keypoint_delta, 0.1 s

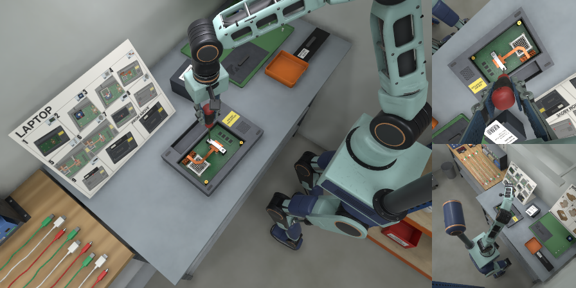R -21 698 444, 0 100 0, -87 0 -50, 31. Base. Camera 884, 0 89 45, 100 0 0

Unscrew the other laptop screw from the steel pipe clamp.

R496488493478500490531501522 B500500500
